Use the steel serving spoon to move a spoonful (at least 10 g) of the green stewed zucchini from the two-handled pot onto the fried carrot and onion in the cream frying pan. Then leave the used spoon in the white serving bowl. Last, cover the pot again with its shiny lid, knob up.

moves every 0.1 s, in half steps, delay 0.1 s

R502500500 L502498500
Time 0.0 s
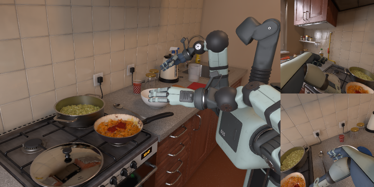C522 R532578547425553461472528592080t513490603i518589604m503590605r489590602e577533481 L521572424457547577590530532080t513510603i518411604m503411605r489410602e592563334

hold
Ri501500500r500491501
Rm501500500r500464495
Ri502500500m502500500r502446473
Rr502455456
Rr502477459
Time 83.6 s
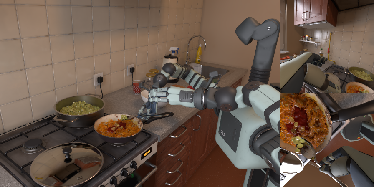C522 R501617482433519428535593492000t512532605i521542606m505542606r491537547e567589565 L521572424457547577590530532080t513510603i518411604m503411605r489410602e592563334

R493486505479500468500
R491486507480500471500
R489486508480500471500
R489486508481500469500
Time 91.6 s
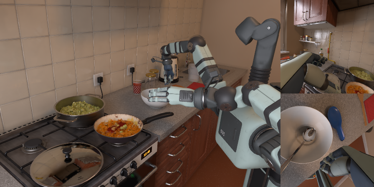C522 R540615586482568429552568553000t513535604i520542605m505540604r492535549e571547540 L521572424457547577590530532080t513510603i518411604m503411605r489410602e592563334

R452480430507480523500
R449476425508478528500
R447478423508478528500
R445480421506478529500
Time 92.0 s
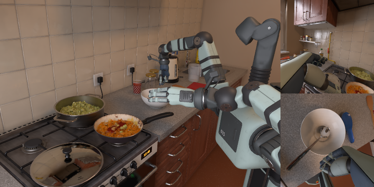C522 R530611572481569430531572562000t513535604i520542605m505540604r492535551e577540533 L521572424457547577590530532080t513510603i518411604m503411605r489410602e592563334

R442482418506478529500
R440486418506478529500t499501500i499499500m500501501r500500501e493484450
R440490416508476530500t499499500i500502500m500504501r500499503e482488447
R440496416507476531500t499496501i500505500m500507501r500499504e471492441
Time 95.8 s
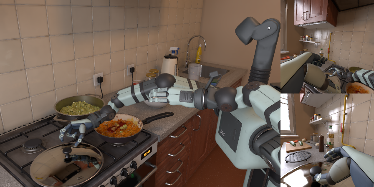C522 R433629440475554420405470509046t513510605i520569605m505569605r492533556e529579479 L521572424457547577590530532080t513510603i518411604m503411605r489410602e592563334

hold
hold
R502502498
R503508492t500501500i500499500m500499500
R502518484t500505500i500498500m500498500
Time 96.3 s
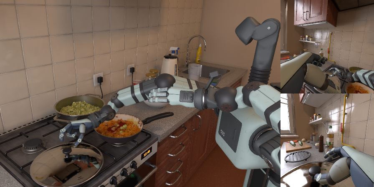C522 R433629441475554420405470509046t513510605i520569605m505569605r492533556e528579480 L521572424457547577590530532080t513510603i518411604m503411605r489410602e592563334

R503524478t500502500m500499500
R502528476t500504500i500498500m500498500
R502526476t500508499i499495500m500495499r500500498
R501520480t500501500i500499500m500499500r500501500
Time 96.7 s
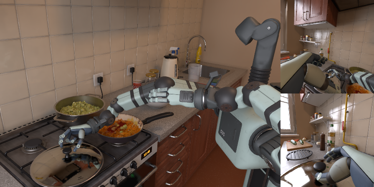C522 R433634436475554420405470509041t513513605i520567605m505567605r492533556e528583478 L521572424457547577590530532080t513510603i518411604m503411605r489410602e592563334

R500512484t500498500
R500508490r500500501
R499504496
R500502500
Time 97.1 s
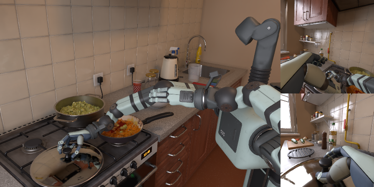C522 R432638432475554420405470509039t513514605i520566605m505566605r492534555e527586476 L521572424457547577590530532080t513510603i518411604m503411605r489410602e592563334

hold
Rt499500500
Rt499502500i500498500m500498500
Rt499505500i500495500m500495500
hold
Rt499505500i500495500m500495500
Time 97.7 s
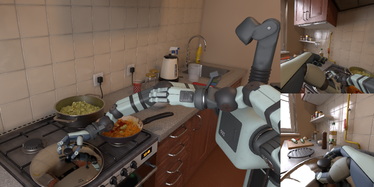C522 R432638432475554420405470509035t513515605i520563605m505563605r492534555e527587476 L521572424457547577590530532080t513510603i518411604m503411605r489410602e592563334

Rt500505500i500495500m500495500
Ri500495500m500495500
Rt500504500i500495500m500495500
Rt500505500i500495500m500495500
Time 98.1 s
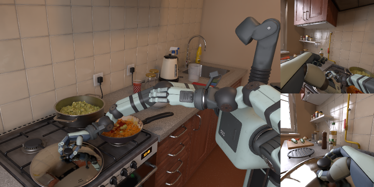C522 R432638432475554420405470509025t513520605i520558605m505558605r492534555e527587476 L521572424457547577590530532080t513510603i518411604m503411605r489410602e592563334

Ri500495500m500495500
Rt500505500i500499500m500495500
Rt499500500m500495500
Rm500495500
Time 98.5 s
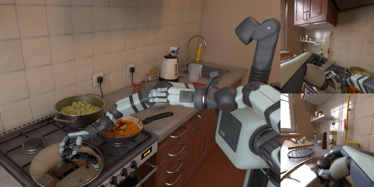C522 R432638432475554420405470509017t513523605i520555606m505551605r492534555e527587476 L521572424457547577590530532080t513510603i518411604m503411605r489410602e592563334

R504498503m500495500
Rm500495500
Rm500495500
Rt500505499i499497499m500499499
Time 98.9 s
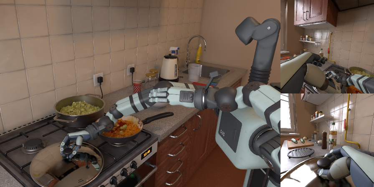C522 R432638432475554420405470509016t513522605i520556606m505546606r492534555e527586476 L521572424457547577590530532080t513510603i518411604m503411605r489410602e592563334

Rt501513496i499493498m500496497r500500498
Rt502520493i499490497m499493495
Rt502521493i499489497m499492495r500500497
Rt500517494
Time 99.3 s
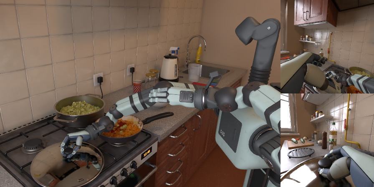C522 R432639432475554420405470509007t514528603i520552605m505544604r492534554e527587476 L521572423457547577590530532080t513510603i518411604m503411605r489410602e592563334

Rm500493496r500500498
Rt500510496i498492497m500493497r500500498
R502496502502498500500t502509497r500500498
Rr500500498
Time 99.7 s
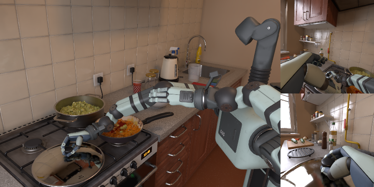C522 R432639432475555420405470508000t513533602i519549604m506542603r492534551e527587477 L521572424457547577590530532080t513510603i518411604m503411605r489410602e592563334

Rt501507498i500496499m499495498r500500498
R504496503t501505499i500497500m499497499r500501498
Rr500501498
R506496503
R506494503r500501499
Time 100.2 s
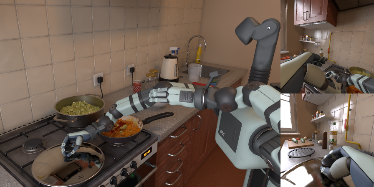C522 R432638432476555420405469508001t512532602i519548604m505542603r492534549e527587477 L521572424457547577590530532080t513510603i518411604m503411605r489410602e592563334

Rt502508498i499498499m500496498r500501499
Rt502506498
Rr500501499
Rm500497499
R504490503500502500500i500497499
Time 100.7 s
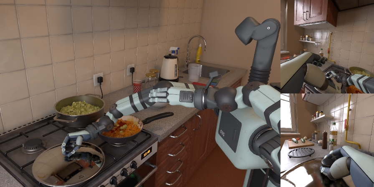C522 R432638432476555420405469508001t512532603i519548604m505541603r492536547e527586476 L521572424457547577590530532080t513510603i518411604m503411605r489410602e592563334

R503482505500504500500
R503464505500508500500t501507498m499497498
R505444509500514500500t502508498i499496499m499496498
R504428511500518502500t502510496i499496498m499495497e523442493
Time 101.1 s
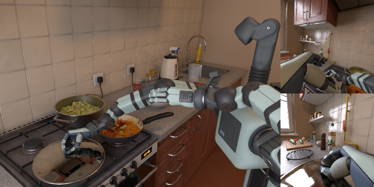C522 R432634433472555421405470512000t512532602i519547604m505541603r492536547e529583475 L521572424457547577590530532080t513510603i518411604m503411605r489410602e592563334

R504424513500520502500t502511496i499495498e524440504
R503428519500522500500t502512496i499494497m500494497e523444508
R502436527500524500500t502510497e523450506
R500444540500526500500m500495498e520456515
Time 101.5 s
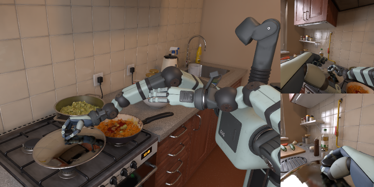C522 R432618436459554427409469528000t512534602i519547603m504540603r492536547e536567475 L521572424457547577590530532080t513510603i518411604m503411605r489410602e592563334

R498454552500528500500e514466514
R494466564500530500500i500494498e512476512
R493474574500532500500e509484507
R491482588500534500500e505488509
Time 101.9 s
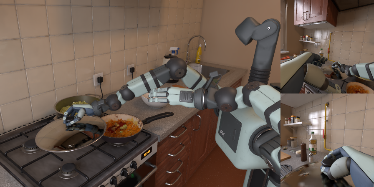C522 R430612447446555436416470544000t512533602i519546603m504540603r492536547e539561478 L521572424457547577590530532080t513510603i518411604m503411605r489410602e592563334

R490486592500534500500
R489490595500534500500
R489490595500534500500
R489490595500536500500
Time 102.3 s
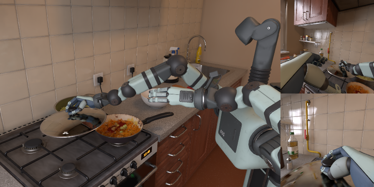C522 R427610466433555450429470564000t512533602i520547603m504540603r492536547e539559480 L521572424457547577590530532080t513510603i518411604m503411605r489410602e592563334

R488490593502536500500i498492497
R488490589502534500500
R491490586500532502500
R493492570500526502500
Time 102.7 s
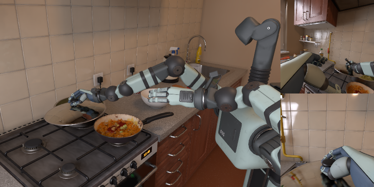C522 R423608486422555469447469579000t512533602i520548604m504540603r492536547e538560483 L521572424457547577590530532080t513510603i518411604m503411605r489410602e592563334

R496492550500518500500i498491497m500497499
R498494526500510500500
R502494510
R504496503500502500500
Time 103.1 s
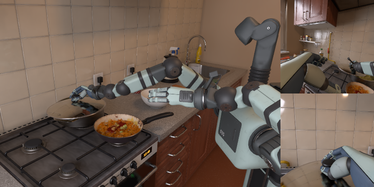C522 R421608496419554478457469585000t512533602i519548604m504540603r492536547e535563485 L521572424457547577590530532080t513510603i518411604m503411605r489410602e592563334

hold
hold
R502498510
R500500524502500500500
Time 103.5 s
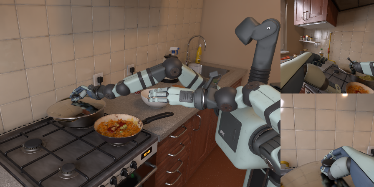C522 R421608496419554478457470585000t512533602i519548604m504540603r492536547e535563485 L521572424457547577590530532080t513510603i518411604m503411605r489410602e592563334

R497504546
R495506562502500502500i498490496
R494508576501500504500
R494508580503498505500e484518538
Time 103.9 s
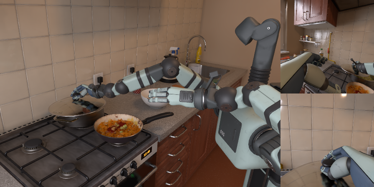C522 R419609506418554479458468585000t512533602i519548604m504540603r492536547e534564489 L521572424457547577590530532080t513510603i518411604m503411605r489410602e592563334

R491508582503498505500e484524538
R492508580503500505500
R494508576501500504500
R496506568501500504500
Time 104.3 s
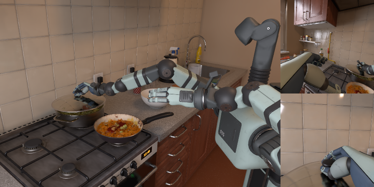C522 R417612523416551480459465584000t512533602i519548604m504540603r492536547e531568498 L521572424457547577590530532080t513510603i518411604m503411605r489410602e592563334

R498502552501500504500
R499500532
R502496512
R504494503
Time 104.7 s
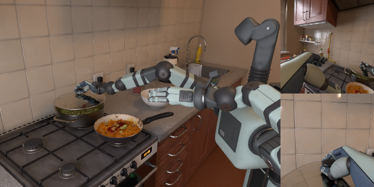C522 R416613533415549480459463584000t512533602i518548604m504540603r492536547e529571504 L521572424457547577590530532080t513510603i518411604m503411605r489410602e592563334

hold
R504496499
hold
Rt502510497i499490495m501498499
